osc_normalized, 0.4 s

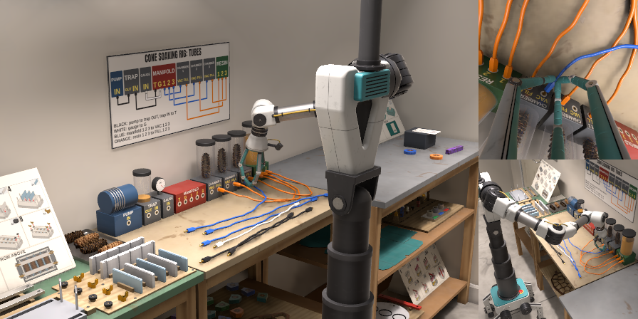R 670 -365 880, 19 1 -98, -5 100 0, 1, tips 0 -13 199, 3 1 199, -4 1 200. Base. Camera -891 1451 1634, 64 -72 -26, -75 -66 0

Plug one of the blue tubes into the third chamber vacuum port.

[0.018, -0.021, 0.023, -0.001, 0.022, 0.114, 0.43, 0.000, 0.000, 0.000, 0.000, 0.000, 0.000, 0.000, 0.000, 0.000, 0.000, 0.000, 0.000]
